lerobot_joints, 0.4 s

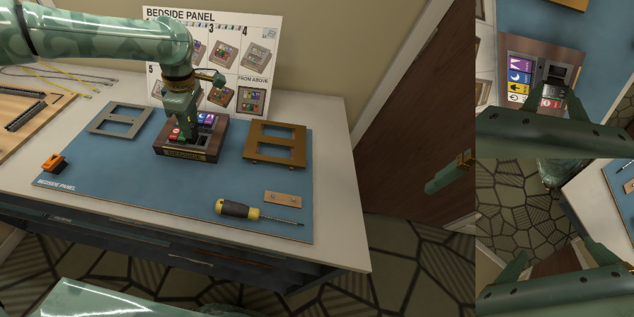R joints 129 75 -113 128 -115 109 -141, 378 -329 164, 0 1 -100, 40 92 1, 110. L joints 113 39 -114 94 127 -89 168, 526 221 93, -1 0 -100, -100 -1 1, 44. Torso joints 295. Base. Head 12 52. Camera 157 15 473, 60 13 -79, 21 -98 0
{"right_j1.pos": 129.1, "right_j2.pos": 75.3, "right_j3.pos": -113.3, "right_j4.pos": 127.7, "right_j5.pos": -115.4, "right_j6.pos": 109.1, "right_j7.pos": -140.9, "right_grip.pos": 100, "left_j1.pos": 112.8, "left_j2.pos": 39.3, "left_j3.pos": -113.9, "left_j4.pos": 94.0, "left_j5.pos": 126.7, "left_j6.pos": -89.5, "left_j7.pos": 167.9, "left_grip.pos": 40, "t1.pos": 294.9, "forward.pos": 0.0, "left.pos": 0.0, "turn_left.pos": 0.0, "pan.pos": 11.9, "tilt.pos": 52.0}

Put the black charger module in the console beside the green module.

{"right_j1.pos": 129.1, "right_j2.pos": 75.3, "right_j3.pos": -113.3, "right_j4.pos": 127.7, "right_j5.pos": -115.4, "right_j6.pos": 109.1, "right_j7.pos": -140.9, "right_grip.pos": 100, "left_j1.pos": 109.8, "left_j2.pos": 39.0, "left_j3.pos": -114.2, "left_j4.pos": 93.6, "left_j5.pos": 123.2, "left_j6.pos": -86.6, "left_j7.pos": 167.3, "left_grip.pos": 32, "t1.pos": 294.9, "forward.pos": 0.0, "left.pos": -0.1, "turn_left.pos": 0.0, "pan.pos": 11.9, "tilt.pos": 52.0}
